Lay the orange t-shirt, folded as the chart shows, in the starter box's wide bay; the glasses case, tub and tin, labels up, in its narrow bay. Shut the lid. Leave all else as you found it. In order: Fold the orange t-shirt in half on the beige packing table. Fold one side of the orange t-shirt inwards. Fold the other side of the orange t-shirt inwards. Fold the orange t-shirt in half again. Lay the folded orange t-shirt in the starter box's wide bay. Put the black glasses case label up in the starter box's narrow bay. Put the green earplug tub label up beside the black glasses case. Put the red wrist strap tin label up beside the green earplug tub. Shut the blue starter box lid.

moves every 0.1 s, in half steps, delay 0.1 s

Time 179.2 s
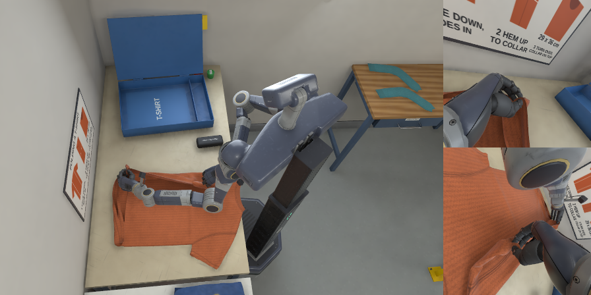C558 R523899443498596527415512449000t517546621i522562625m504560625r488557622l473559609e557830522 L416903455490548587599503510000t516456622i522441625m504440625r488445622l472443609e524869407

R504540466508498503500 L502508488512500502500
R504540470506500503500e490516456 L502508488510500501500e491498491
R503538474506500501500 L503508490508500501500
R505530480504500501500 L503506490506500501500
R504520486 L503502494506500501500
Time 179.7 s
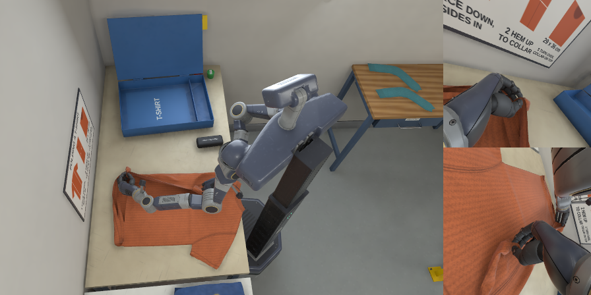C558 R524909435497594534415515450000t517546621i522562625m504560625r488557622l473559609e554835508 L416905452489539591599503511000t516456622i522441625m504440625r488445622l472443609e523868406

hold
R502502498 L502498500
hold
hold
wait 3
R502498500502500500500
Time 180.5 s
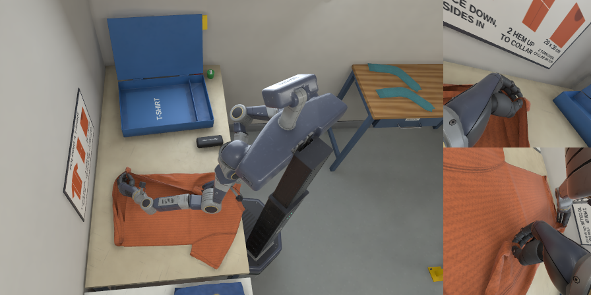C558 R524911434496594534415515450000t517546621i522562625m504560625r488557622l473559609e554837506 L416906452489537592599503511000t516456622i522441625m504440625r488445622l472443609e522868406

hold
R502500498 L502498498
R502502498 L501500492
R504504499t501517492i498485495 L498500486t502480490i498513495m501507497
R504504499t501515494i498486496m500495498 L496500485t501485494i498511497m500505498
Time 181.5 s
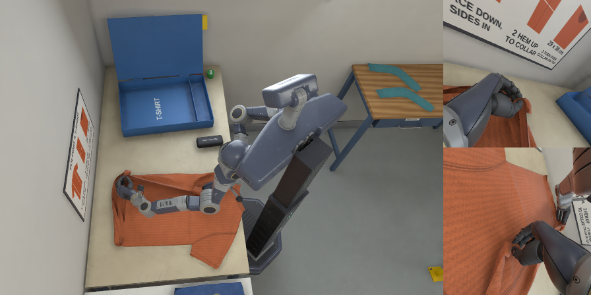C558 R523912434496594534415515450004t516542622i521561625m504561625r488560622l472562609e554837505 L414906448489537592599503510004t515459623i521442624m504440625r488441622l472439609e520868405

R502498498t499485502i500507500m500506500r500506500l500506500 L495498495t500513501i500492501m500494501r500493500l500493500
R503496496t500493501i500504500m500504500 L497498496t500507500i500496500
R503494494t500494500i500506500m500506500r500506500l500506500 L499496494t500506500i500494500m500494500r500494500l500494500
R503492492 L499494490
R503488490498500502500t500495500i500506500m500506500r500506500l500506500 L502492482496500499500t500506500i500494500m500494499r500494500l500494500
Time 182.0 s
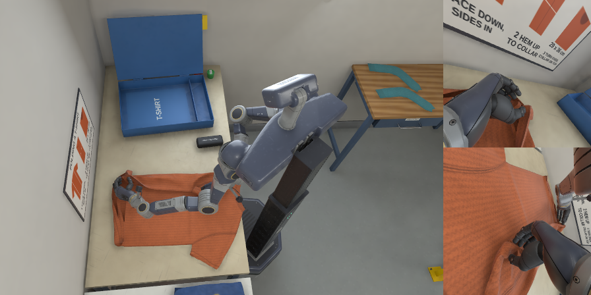C558 R524912433497594534415515450029t515525624i521568625m504568625r488569622l472571610e554837505 L412906446489537592599503511028t515475624i521432625m504432626r488431622l472430610e518867404

R504482486494500501500 L505486474490500499500m500496500
R504474486490500499500t500495500i500504500m500505500r500504500l500504500 L510478467482500500500t500505500i500495500m500495500r500495500l501495500
R504468486488500498500t500496500i500503500r500504500l500504500e496488514 L515472462476500499500t500504500i500496500m500496500r500496500l501496500
R503464490484500498500i500503500m500503500 L517466460470500496500
R504464497482500498500t500497500i500503500m500502500r500503500l500503500 L519462460468502496500t500503500i500498500m500498500r500498500l500497500
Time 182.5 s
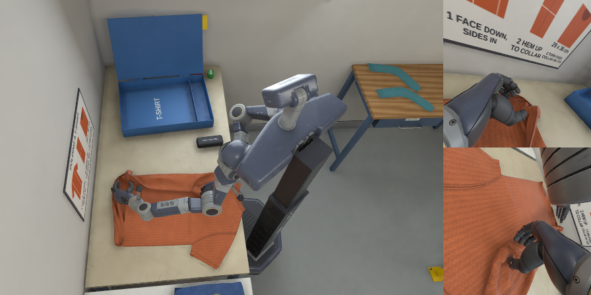C558 R524905429497596527415511449042t515519624i521575625m504575625r487576622l472578610e553836506 L414902438489551585599503510042t515481624i521425625m504424625r487424622l473422610e522868403

R501464504482500498500 L521464466468502496500
R501468506484500500500r500501500 L519470474470500496500
R501482504490500501500 L512482485482500498500
hold
hold
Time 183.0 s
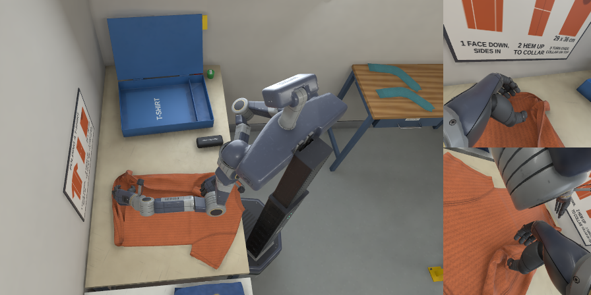C558 R524898429498599514415505448046t514516624i521577625m504577625r487578622l472580610e556835514 L418895430492570571600502510045t515484624i521423625m504423625r487423622l473420610e526868402

hold
hold
R504498501 L504496501500500502500
L504496503
hold
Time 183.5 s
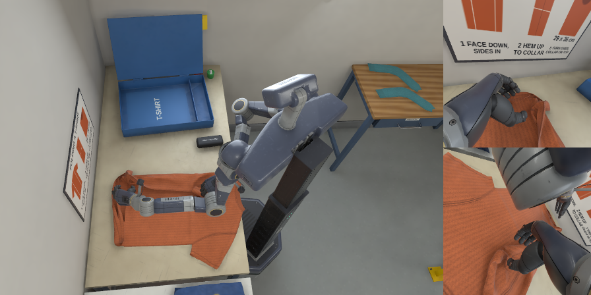C558 R524898429498599514415506448046t514516624i521577625m504577625r487578622l472580610e556835514 L418895430491569571600503509045t515484624i521423625m504423625r487423622l473420610e526868402

R502500500
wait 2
Li500499500m500499500r500499500
L504496503497504504500t500501500
L503494506493508505500t500503500i500497500m500497500r500497500l500498500
L503494510489514509500
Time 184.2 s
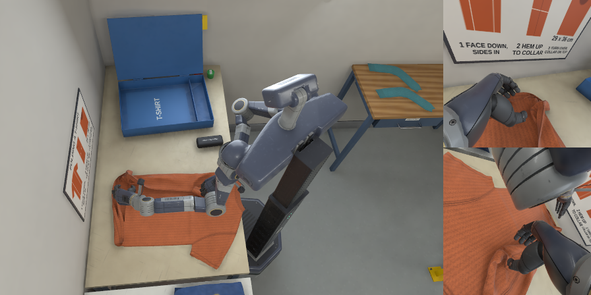C558 R524898429498599514415506448046t514516624i521577625m504577625r487578622l472580610e556835514 L418895431492570571600504507047t515484624i521423625m504422625r487422622l473420610e526868402

L502492512486518512500t500504500i500496500m500496500r500496500l500496500
L502492512486520516500
L502490514484522518500t500503500i500496500m500497500r500496500l500496500
L504492517482522518500
L506492517482522516500t500503500i500497500m500497500r500497500l500497500
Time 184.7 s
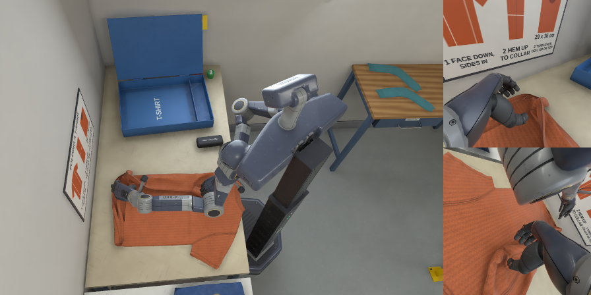C558 R524898429498599514415506448046t514516624i521577625m504577625r487578622l472580610e556835514 L418894434494579561598517488057t515489624i521417625m504417625r487417622l472414610e524868401

L506492517484522516500t500503500i500498500m500497500r500498500e490496487
L504492517484522518500t500504500i500497500m500497500r500497500l500498499
L504494515484522518500t500504500i500497500m500497500r500497500l500498499
L506494519482522516500i500497500m500497500r500497500l500497499
L506494519482522516500t500503500i500497500m500497500r500497500l500495498
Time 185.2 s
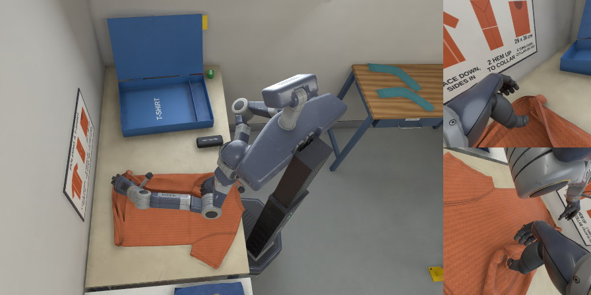C558 R524898429498599514415506448046t514516624i521577625m504577625r487578622l472580610e556835514 L419893438492587549589528465066t515494624i521413625m504413625r487412622l473413610e522867399

L506494517484522516500t500503500i500497500m500497500r500497500l500495498
L506496517484522516500t500504500i500497500m501496500r500497500l500495498
L506496519482522516500i500497500r500497500l499495498
L505496521480524512500t500503500i500497500m500497500r500497500l499494498
L505496521479524505500t500503500i500497500m500497500r500497500l499495498
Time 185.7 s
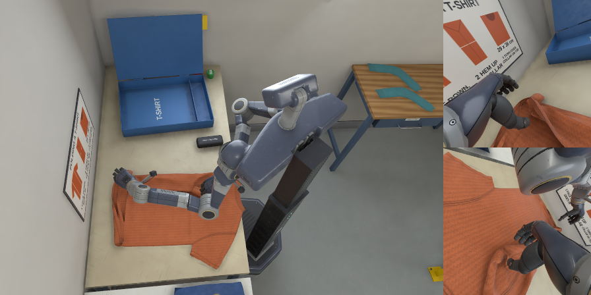C558 R524898429498599514415506448046t514516624i521577625m504577625r487578622l472580610e556835514 L419892443488593535575532442075t515498624i521408625m504408625r487408622l473409609e519866398

L505498523477524503500t500504500i500497500m500497500r500497500l499495498
L507498525477524503500i500497500m500497500r500497500l499496498
L507498527477524503500t500503500i500497500m500497500r500497500l499495498
L509496527477522503500t500503500i500497500m500496500r500496500
L509496527479522503500t500503500i500497500l500495498
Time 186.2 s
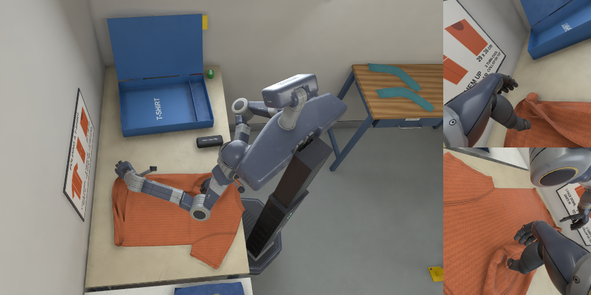C558 R524898429498599514415506448046t514516624i521577625m504577625r487578622l472580610e556835514 L420893449492598517558519421085t515503624i521403625m504403625r487403622l472404607e510863395

L507498527479524503500t500503500i500497500m500497500r500497499l500497498
L509500527478524501500t500503500i500497500m500497500r500497499l500497499e458476495
L509498525478524501500t500503500i500497500m500497500r500496500l500497498
L509498521477524503500m500497500l500496498
L507498521477524503500t501503499i500497499m500496500r500497500l500497498
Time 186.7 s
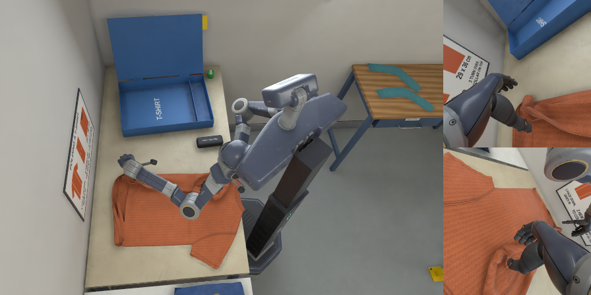C558 R524898429498599514415506448046t514516624i521577625m504577625r487578622l472580610e556835514 L422893455492600498539501408096t514509624i521398625m504399625r487397622l472399604e500857394

L508500519477524503500m500497500
L508500515479522503500t500503499i500497499m500497500r500497500l500498499
L509502511479522503500
L507506507482520502500
L505528505490512501500
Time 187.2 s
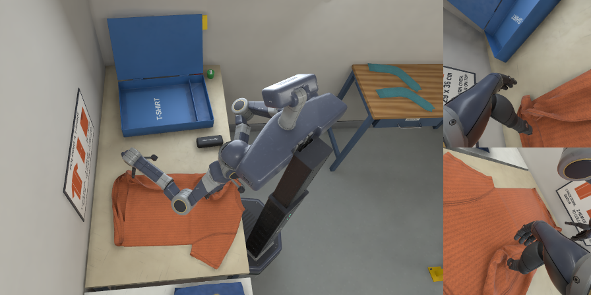C558 R524898429498599514415506448046t514516624i521577625m504577625r487578622l472580610e556835514 L423893459487597480518482403096t515512623i521394624m504394625r487393622l472396602e492852396

L504552501
L504562499
L503558496
L501544494500500502500
L501528494
